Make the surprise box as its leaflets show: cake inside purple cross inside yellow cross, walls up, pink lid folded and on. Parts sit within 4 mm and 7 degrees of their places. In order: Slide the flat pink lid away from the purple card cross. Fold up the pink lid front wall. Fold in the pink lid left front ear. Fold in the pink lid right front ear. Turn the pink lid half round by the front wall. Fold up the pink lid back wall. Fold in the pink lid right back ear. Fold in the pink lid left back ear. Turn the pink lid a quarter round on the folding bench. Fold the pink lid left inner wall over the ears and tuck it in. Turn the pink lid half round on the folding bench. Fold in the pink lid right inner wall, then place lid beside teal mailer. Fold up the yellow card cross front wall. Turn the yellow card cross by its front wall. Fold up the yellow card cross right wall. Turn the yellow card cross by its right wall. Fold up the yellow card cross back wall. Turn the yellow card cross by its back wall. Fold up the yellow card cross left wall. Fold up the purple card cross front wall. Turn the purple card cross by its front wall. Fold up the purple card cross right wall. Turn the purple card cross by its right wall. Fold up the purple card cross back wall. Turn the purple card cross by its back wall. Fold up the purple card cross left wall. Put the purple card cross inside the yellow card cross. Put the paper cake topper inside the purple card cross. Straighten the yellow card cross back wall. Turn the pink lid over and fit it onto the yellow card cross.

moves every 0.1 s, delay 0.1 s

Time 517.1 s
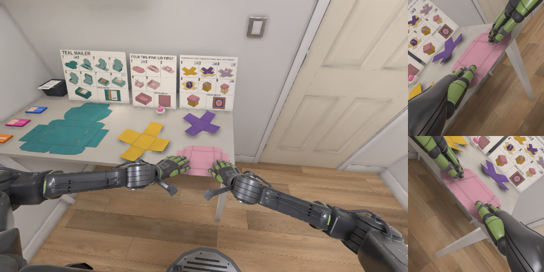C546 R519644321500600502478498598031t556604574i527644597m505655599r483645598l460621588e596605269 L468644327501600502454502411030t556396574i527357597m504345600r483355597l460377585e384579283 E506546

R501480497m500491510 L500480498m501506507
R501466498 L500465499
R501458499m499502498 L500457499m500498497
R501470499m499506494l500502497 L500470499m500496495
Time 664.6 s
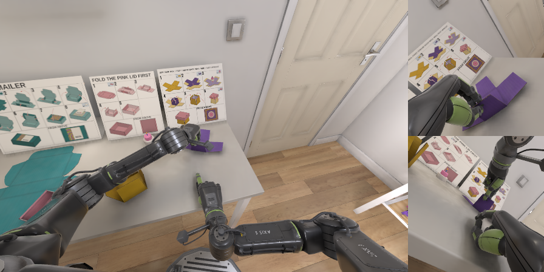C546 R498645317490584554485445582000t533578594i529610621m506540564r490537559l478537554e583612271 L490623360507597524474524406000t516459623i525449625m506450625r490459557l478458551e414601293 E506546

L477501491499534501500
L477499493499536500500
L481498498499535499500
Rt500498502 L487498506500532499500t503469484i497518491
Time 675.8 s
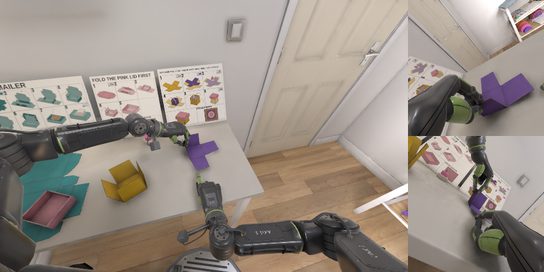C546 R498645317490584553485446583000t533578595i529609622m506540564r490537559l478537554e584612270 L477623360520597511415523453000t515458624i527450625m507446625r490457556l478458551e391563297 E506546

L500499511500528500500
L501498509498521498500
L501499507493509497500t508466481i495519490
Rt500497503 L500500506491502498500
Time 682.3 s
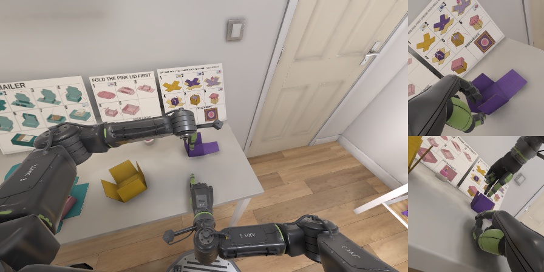C546 R492646316495584554492446584000t532579593i529610622m506540564r490537559l478537554e574616270 L487618354500600497509496400023t515472624i524434626m506434626r490460566l479461559e414572310 E506546

Le508531491
Rt500498503 Le510530490
Le512530489
Rt501497503 L500500499e511523491
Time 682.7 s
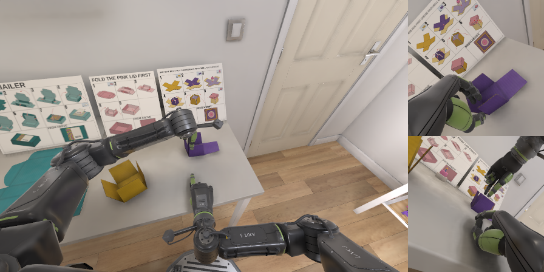C546 R492645316495584554492446584000t532579594i529610622m506540564r490537559l478537554e574616270 L487618354501600497509496400023t515472624i524434626m506434626r490460566l479461559e417585306 E506546

Le506511495
hold
hold
Rt500498502 L501499500500499500500
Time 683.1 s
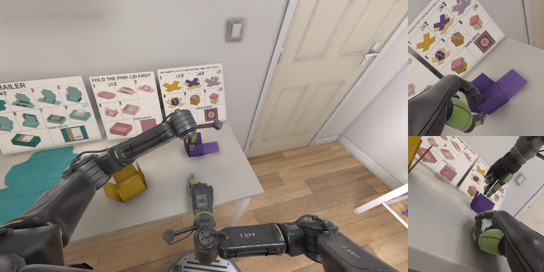C546 R492646316495584554492446584000t533578595i529610622m506540564r490537559l478537554e574616270 L486618354500600497509497400023t515472624i524434626m506434626r490460566l479461559e420591303 E506546

L503502504497497500500
L505506508495495500500
L505512505
L502516500t500495500i500506500m500506500
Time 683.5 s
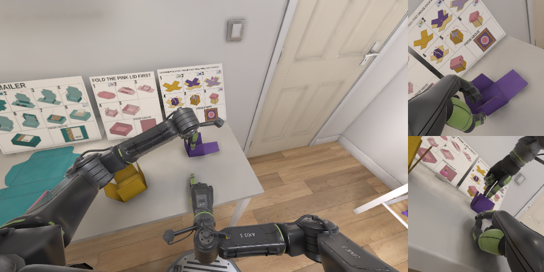C546 R492646316495584554492446584000t533578594i529610622m506540564r490537559l478537554e574616270 L488620356501600492513492401023t515472624i524434626m506434626r490460566l479461559e423591305 E506546

L500511498
Lt500495500i500507500m500506500
L500499499t500496500i500507500m500506500
Lt500496500i500506500m500506500
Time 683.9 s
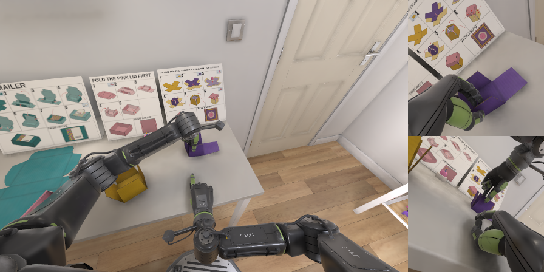C546 R492646316495584554492446584000t533578594i529610622m506540564r490537559l478537554e574616270 L488624356501600492514492401013t515468624i524440626m506440626r490460566l479461559e423593304 E506546

Lt500496500i500507499m500506499
Rt500497502 Lt500495500i500506499m500506499
Lt500495500
Lt500495500m500503500
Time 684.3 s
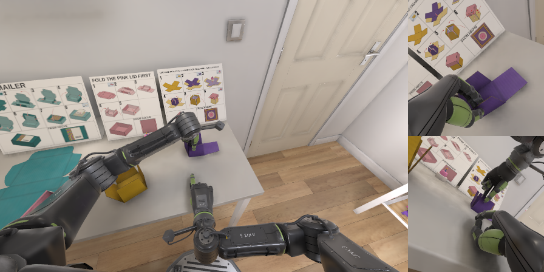C546 R492646316495584554492446584000t533578594i529610622m506540564r490537559l478537554e574616270 L488625356501600492514492401001t515463625i524448625m506447625r490460566l479461559e423593303 E506546

Lt501487495i498505497m499505497r500500499l500500499
Lt503475488i496512494m499511493r500500497l500500498
Lt505466481i495517492m498516490l501500497
Rt500498503 Lr500500497
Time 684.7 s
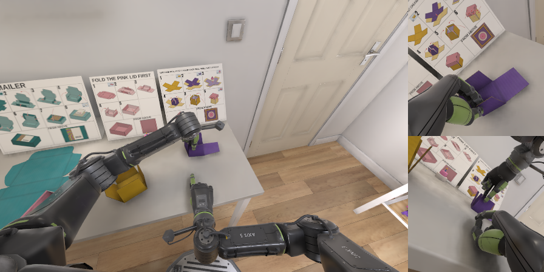C546 R492646316495584554492446584000t533578594i529610622m506540564r490537559l478537554e574616270 L488624356501600492514492401000t515460624i523449625m507448625r490460565l479461559e423593303 E506546

Li496518492r500500497l501499497
Rt500498504 L501499498501500500500r500500497
L501498493509500501500i496518491r500500497l500500498
L502497487517500503500r500500497l500500498
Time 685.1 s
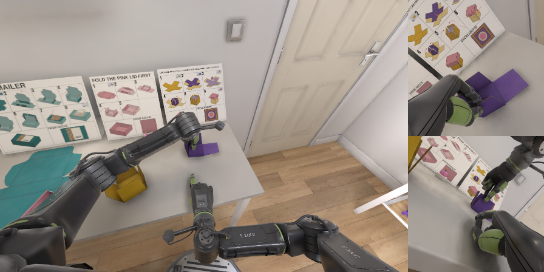C546 R492646316495584554492446584000t533578594i529610622m506540564r490537559l478537554e574616270 L488624356501600493514493401000t515459624i522449625m507449624r490460561l479460555e423593303 E506546

L503497484521500503500
R503501499500499500500 L502497485520502502500
R513501501500495500500t500497502 L495498491512514501500m498516491r500499498l500499498e472497490
R522501503501492500500t499497502 L488499498504527500500e453484487
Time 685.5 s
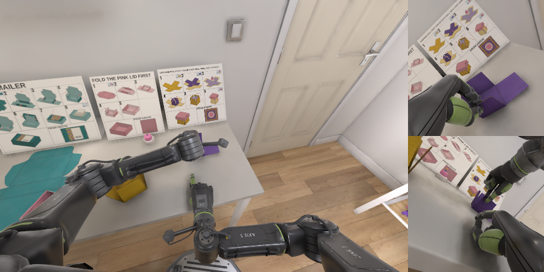C546 R492646316494584554492446584000t533578595i529610622m506540564r490537559l478537554e574616270 L489624352497598520513520403000t515459624i523450625m507449624r490460558l479460553e420597299 E506546

R517500502 L485499503500533500500e447477484
R507500500500498500500 L485499505500535500500r499499499l500499499e452473483
L486499507499535500500e459471486
L487499509499534499500e468469490
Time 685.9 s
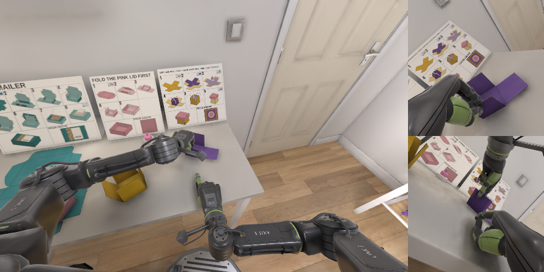C546 R498645317490584554486445583000t532578594i529610622m506540564r490537559l478537554e583612270 L483624352506597523469524408000t515460624i522450625m505449625r490459557l478459551e400589293 E506546

L490498510500531499500r500498499
L492497510500528499500
L494497510500526499500
L495497511500524499500
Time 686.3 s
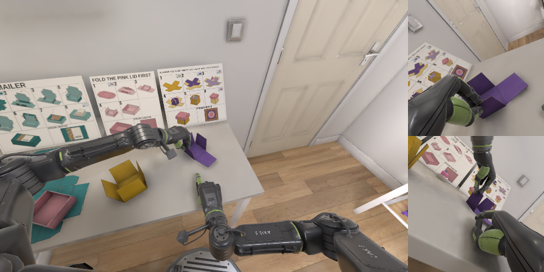C546 R498645317490584554486445583000t532578594i529610622m506540564r490537559l478537554e584612270 L479624356516597517431523431000t515460624i522450625m505449625r490457556l478459551e390576292 E506546

Rt500498502 L496497511500523500500
L498498511500524500500e513507510
Rt501498502 L500498512500528499500e522518513
L501499511499527499500e528517517
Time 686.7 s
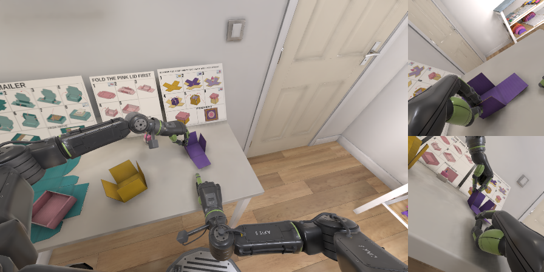C546 R498645317490584554486445583000t532578594i529610622m506540564r490537559l478537554e584612270 L477623361521597510412523459000t515460624i522450625m505449625r490457556l478459551e393573296 E506546

L501498509495516498500
L500499507492505498500t504468483
L499499506491501498500
L499500505491500499500
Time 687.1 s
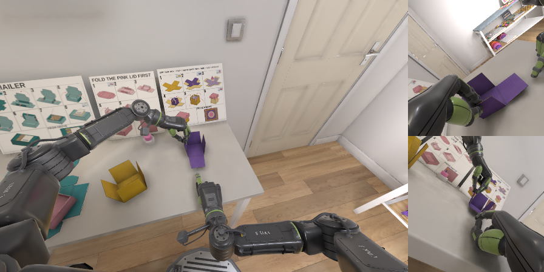C546 R498645317490584554486446583000t533578594i529610622m506540564r490537559l478537554e584612270 L477623365525597497405524481000t514460624i522450625m505449625r490457556l478459551e402577301 E506546

Rt500497503
hold
hold
R492501518498501499500
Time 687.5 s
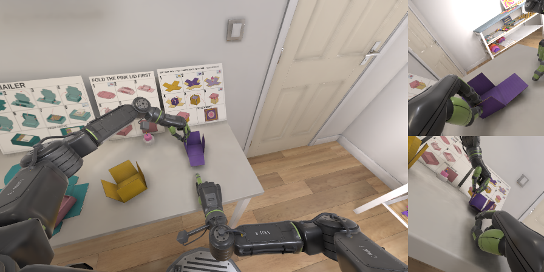C546 R498645317490584554486445583000t533578594i529610622m506540564r490537559l478537554e584612270 L477624366526596489405524479000t514460624i522450625m505449625r490457556l478459551e406578304 E506546

R484502534497501499500e480495520 L501500498501500500500
R488501527498501499500 L501504495507500501500
R496500510 L501508491513500502500
R499493505501500500500 L499507491510500499500
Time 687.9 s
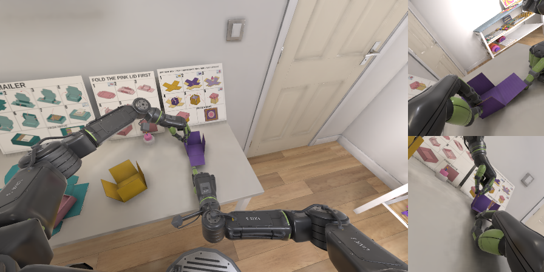C546 R494645326491585551486448584000t533578594i529610622m506540564r490537559l478537554e578610275 L477624366526596493405524480000t514460624i522450625m505449625r490457556l478459551e404578302 E506546

R499484509503500500500 L497506495504500496500
R498478517t500501500 L498505497501500496500
R497479523500500500500t500502498
R496486526497500500500e494487516
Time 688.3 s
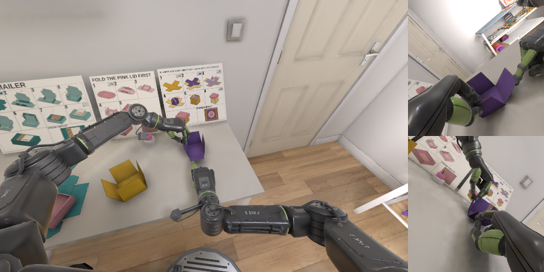C546 R493640331491584553486446583000t533576597i529610622m506540564r490537559l478537554e578609278 L476625365530595503406530483000t514460624i522450625m505449625r490457556l478459551e400580299 E506546

R496493526496500499500e493487516
R497499522495500499500t500501499i500500499e493490512
R498502517494500499500
R499505512494500499500
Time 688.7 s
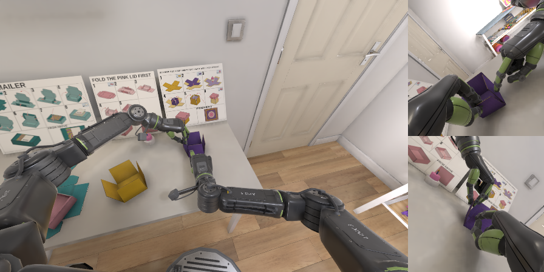C546 R491637342492587548486451586000t533577595i529610622m506540564r490537559l478537554e575604284 L476625364530595503406530483000t514460624i522450625m505449625r490457556l478459551e400580298 E506546

R499507509495500500500
R500510507
R500512505
R500512504
